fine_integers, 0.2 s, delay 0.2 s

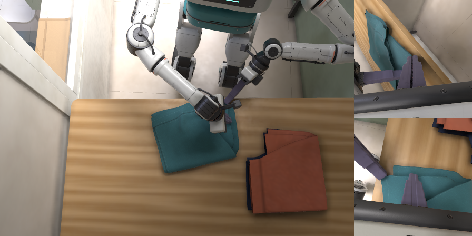R 490 107 20, -14 39 -91, 97 24 -5, 0. L 408 94 20, 61 -41 -68, -56 38 -73, 2. Base. Camera 818 -30 1193, -25 -5 -97, -20 98 0
48970,10685,2029,-17167,-21607,-3087,0,40819,9383,2027,-12032,22770,-9910,154,0,0,0

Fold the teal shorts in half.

49010,10696,1934,-17174,-21614,-3100,0,40555,9335,1942,-12001,22860,-9929,0,0,-2,-5
